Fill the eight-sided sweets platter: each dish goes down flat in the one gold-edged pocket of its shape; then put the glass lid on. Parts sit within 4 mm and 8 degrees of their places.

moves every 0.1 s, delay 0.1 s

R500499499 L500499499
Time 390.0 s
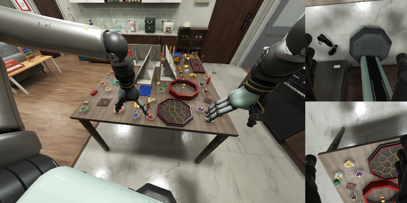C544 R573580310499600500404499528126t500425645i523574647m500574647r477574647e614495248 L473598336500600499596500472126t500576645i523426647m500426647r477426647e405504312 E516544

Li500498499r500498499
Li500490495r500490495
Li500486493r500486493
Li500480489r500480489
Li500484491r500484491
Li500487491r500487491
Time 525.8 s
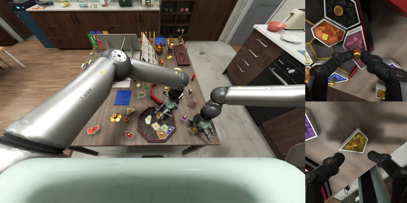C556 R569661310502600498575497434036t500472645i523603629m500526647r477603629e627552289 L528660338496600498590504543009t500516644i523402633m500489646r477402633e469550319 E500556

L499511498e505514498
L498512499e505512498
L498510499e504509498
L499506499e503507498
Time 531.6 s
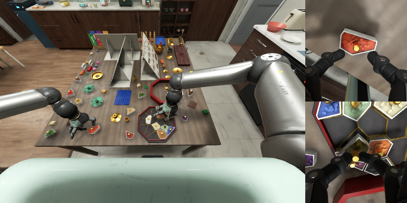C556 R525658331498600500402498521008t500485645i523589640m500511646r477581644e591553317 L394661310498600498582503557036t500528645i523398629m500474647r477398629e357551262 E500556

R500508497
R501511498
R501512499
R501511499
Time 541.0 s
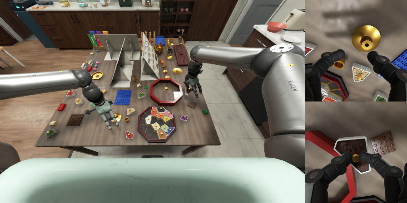C556 R568647381518598512565497424008t500486644i523582643m500512647r477586641e591546317 L424653327503600498451503587036t500527645i523400632m500474647r477403634e371549291 E500556

R455499455500502500500r500496502e494500502 L439499486500490500500e474496456
R455499455500502500500e486493505 L440499485500489500500r500496497e477500455
R455499454500503501500r500495502e480491507 L439499485500489501500
R454499454499503501500e472489509 L439499485500489501500
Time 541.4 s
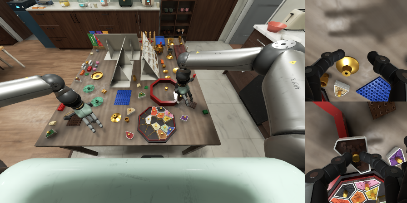C556 R548646362518598511562497421008t500486644i523578645m500512647r477583643e590543317 L398653321503600498438503578036t500527645i523400632m500474647r477404635e359548270 E500556

R455500455499503500500e469489509 L439499486500489501500r500496496
R455500455500503500500i500499500r500497501e462488509 L440499486500489501500r500496496
R456500456500503501500e463493507 L441499486500489500500
R456498456499503501500e458493506 L441498486500489500500
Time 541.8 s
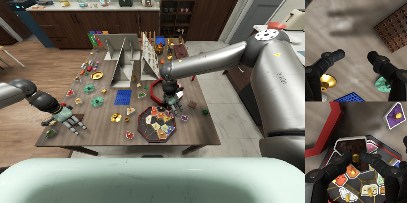C556 R527647343518598510558498419008t500486644i523578645m500512647r477579644e577539321 L371653315503600498426503567036t500527645i523400632m500474647r477401633e355550253 E500556

R456499455499503500500e452494504 L441499485500490501500
R455499455500503500500e449495502 L440499486500490501500
R456500455e447495498 L440499485500489501500
R457503458500502501500e449500496 L441500486500489501500
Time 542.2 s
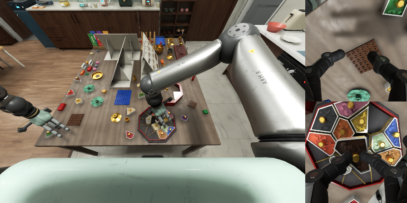C556 R508647323519598509555497416008t500486644i523577645m500512647r477578645e558536323 L345653309503600499416504554036t500527645i523400632m500474647r477401633e354551244 E500556

R461512460500503501500e451513494 L443505486500490501500
R471520470 L456512490500492501500
R487527486 L477520495
R498523497 L493519498500498501500
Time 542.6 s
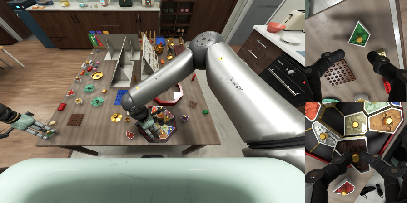C556 R493653309519598509552497415008t500486644i523577645m500512647r477578645e538540321 L324657305504600499410504543036t500527645i523400632m500474647r477401633e355551247 E500556

R502511499 L501509499
L502500499501500501500
R501499498500500500500
hold
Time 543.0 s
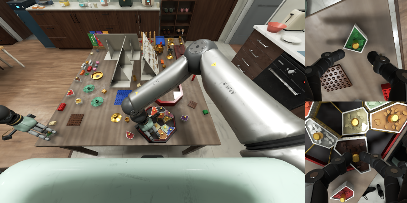C556 R493658309518598508552498415008t500486644i523577645m500512647r477578645e536544321 L322661304503600499409503542036t500527645i523400632m500474647r477401633e354552249 E500556

hold
hold
R502499500
R503499500 L504498500
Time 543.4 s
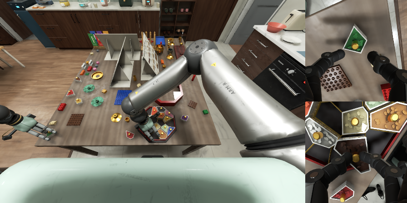C556 R493658309519598508552497415008t500486644i523577645m500512647r477578645e536544321 L322661305503600499409503542036t500527645i523400632m500474647r477401633e354552249 E500556

R503499500
R502499500
hold
hold
R500500499
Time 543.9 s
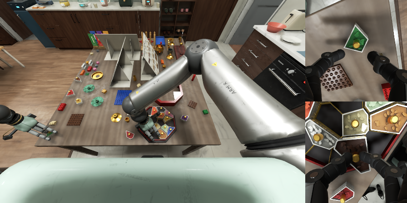C556 R493658309519598508552497415008t500486644i523577645m500512647r477578645e536544321 L323661305503600499409503542036t500527645i523400632m500474647r477401633e354552249 E500556

R499502499498500499500
R499505499495500497500
R499508499
R500511499
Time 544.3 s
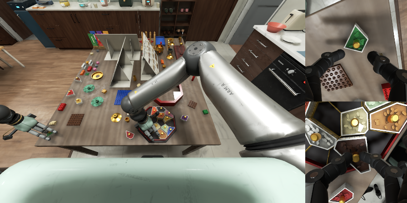C556 R493660309521598504552492415008t500486644i523577645m500512647r477578645e535546321 L323661305503600499409503542036t500527645i523400632m500474647r477401633e354552249 E500556

R501511499
R501510499
R501507499
R501504499
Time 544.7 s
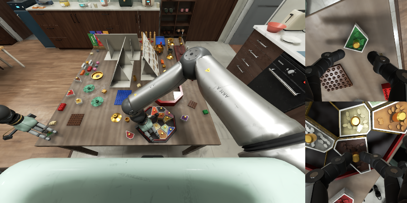C556 R492665309521598504552492415008t500486644i523577645m500512647r477578645e534549321 L323661305503600499409503542036t500527645i523400632m500474647r477401633e354552249 E500556

hold
hold
hold
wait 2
R500499499
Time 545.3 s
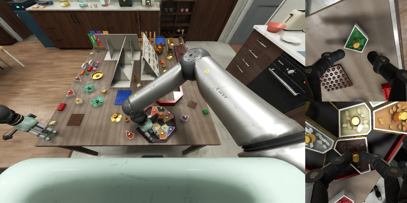C556 R492666309521598504552492415008t500486644i523577645m500512647r477578645e534550320 L323661305503600499409503542036t500527645i523400632m500474647r477401633e354552249 E500556

hold
hold
hold
R501501499t500506498m500490496 L502506498t500496500i500497497m500504500
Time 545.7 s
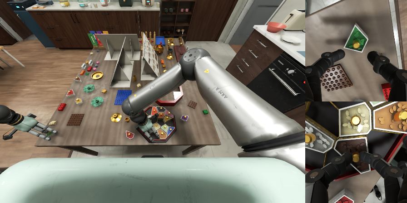C556 R492666309521598504552492415008t500486644i523577645m500512647r477578645e534550320 L323661305503600499409503542036t500527645i523400632m500474647r477401633e354552249 E500556

Rt500499500m500499500 L502514496t500495500m500505500
Rm500501500 L501516496499500501500t500495500m500505500
Rt500499500 L501514498t500495500m500505500
Rt500499500m500500499 L501509500500500500500t500495500m500505500
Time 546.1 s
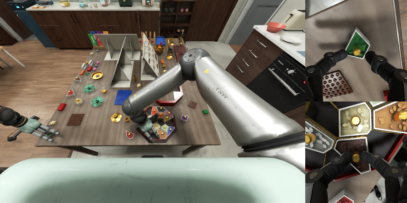C556 R492666309521598504552492415011t500485645i523577645m500514647r477578645e533550321 L323667304502600498409502542027t500523645i523401632m500479647r477401633e355553251 E500556

R501499499t500498500i500502499m500501500r500502499 L501505499t500495500m500505500
R501490499t500494500i500503499m500505500r500503499 Lt500495500m500505500
R503480499500502500500t500490500i500513493m500510499r500514493 Lt500495500m500505500
R512470503500508501500t500488500i500514492m500511499r500517491 Lt500495500m500505500
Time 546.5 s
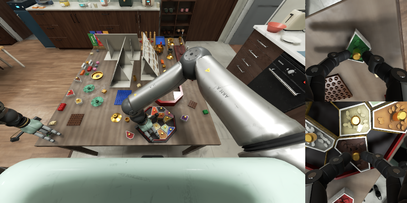C556 R492663309521598504552492415017t500482645i523579644m500516647r477580644e534549320 L323670304502600498409503542016t500518645i523401632m500484647r477401633e355554253 E500556

R524467508500515502500t500491500i500514492r500516490 Lt500495500m500505500
R540477514499525504500t500495500i500512492r500511492 Lt500499500m500501500
R552492518499534505500i500510492 Lt500496498i500497498m500508497r500497497
R557499520500538505500i500508494r500508493e575499500 Lt500492496i500501500m500514493r500500499
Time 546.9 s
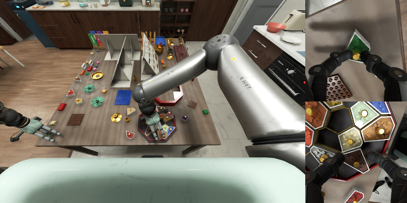C556 R505653314517598498525493403036t500472645i523596635m500526646r477596635e550542324 L323670304502600499409503542012t500516645i523401632m500486647r477401633e355554253 E500556

R557500519501538505500 L501496499t500489495i500504503m500518491r500503503
R556499519502538504500r500504496 L500486498i500506505r500505504
R557500518503539504500i500501499r500503497 L500472498t500489496i500506505r500505504
R558499518504539504500 L502454500i500507505r500505503
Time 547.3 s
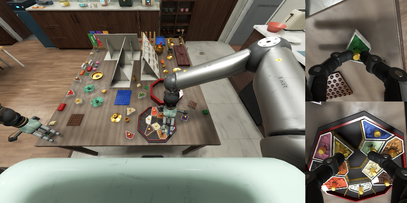C556 R529653323507599492468495405036t500472645i523602629m500526646r477600631e583543320 L323666304502600498409503542009t500515644i523404635m500488646r477406636e355553251 E500556

R557500518504537504500 L508445502500503500500i500507505r500504503
R556504519504537503500e551503469 L525457512500511500500
R550510517504533502500e538505473 L543478523500520500500i500506504
R532518511503521501500r500504496 L554491530500525500500i500503502
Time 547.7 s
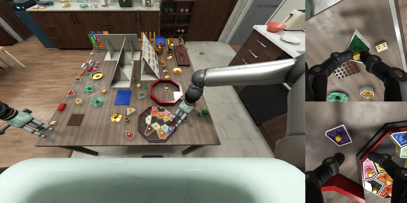C556 R553654332498600497422497437036t500472645i523602629m500526646r477600632e609545308 L330648308502600499415502552009t500514645i523411640m500488646r477411640e353551245 E500556

R512523504501508500500 L557497529499526500500
R502515500 L558499526499526500500
L560500524500526500500
L561499521501526500500
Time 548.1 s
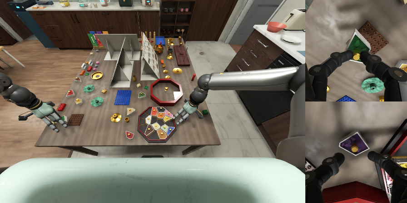C556 R558662333498600498415497447036t500472645i523602629m500526646r477600632e614549303 L354647320501600497441503581009t500514645i523413641m500488646r477411640e354550252 E500556

L562497519501526500500
L563498517500526500500e510494534
L563499515500526500500e514493538
R500500500 L562498513500525499500e516494538
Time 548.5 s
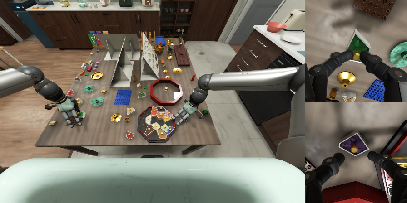C556 R558661333498600499415497447036t500472645i523602629m500526646r477600632e614549303 L381647329500600498477502597009t500514645i523413641m500488646r477411640e357548265 E500556

L564498510500526499500e518495539
L564499507500526500500e523496542
L565499505500526500500e525498542
L565499503500526500500e527498541
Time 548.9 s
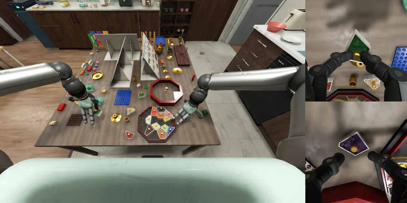C556 R558661333498600499415497447036t500472645i523602629m500526646r477600632e614549303 L408646333499600498516503599009t500514645i523413641m500488646r477411640e365545281 E500556

L565499501500526500500e531498541
L565499498500526500500e536497541
L564499495500526499500e539497538
L564499493500526499500
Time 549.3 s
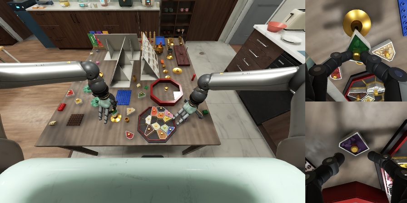C556 R558661333498600499415497447036t500472645i523602629m500526646r477600632e614549303 L436647333498600498552503585009t500514645i523413641m500488646r477411640e378545298 E500556

L564499491500526500500
L564498489500526500500
L561501487500525500500
L555510487500523500500
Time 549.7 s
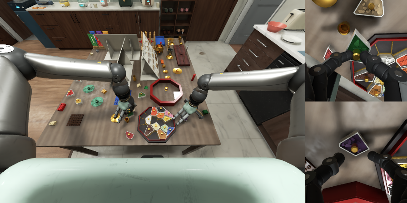C556 R558661333498600499415497447036t500472645i523602629m500526646r477600632e614549303 L464647329497600499581503558009t500514645i523413641m500488646r477411640e398544313 E500556

L545520488500519499500
L526528492500511499500e528518509
L508528497e514515504
L499518499e504510501
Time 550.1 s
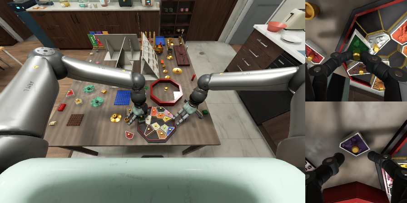C556 R558662333498600499415497447036t500472645i523602629m500526646r477600632e613549303 L480656325497600499592503538009t500514645i523413641m500488646r477411640e416550321 E500556

hold
hold
hold
hold
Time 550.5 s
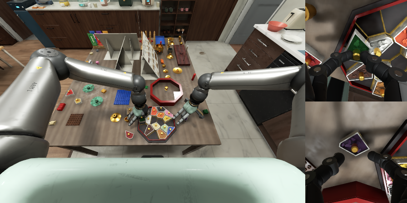C556 R558660333498600499415497447036t500472645i523602629m500526646r477600632e614548303 L480658325498600499592503538009t500514645i523413641m500488646r477411640e417551321 E500556

hold
L498500499
R498499499 L497500498
hold
hold
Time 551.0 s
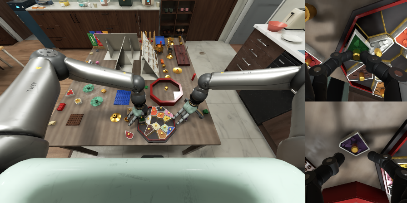C556 R558660333498600499415497447036t500472645i523602629m500526646r477600632e614548303 L479658325498600499592503538009t500514645i523413641m500488646r477411640e417551321 E500556

R499499499
hold
L499500500
L499502500500501500500
L499505500499501500500
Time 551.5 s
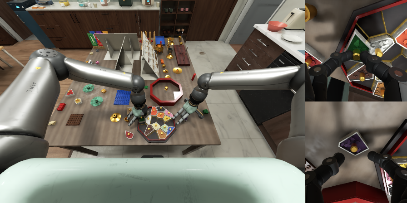C556 R557660333498600499415497447036t500472645i523602629m500526646r477600632e613548303 L479658325498600499592503538009t500514645i523413641m500488646r477411640e417551321 E500556

L500509500
L499511499
L499511499
L499510499
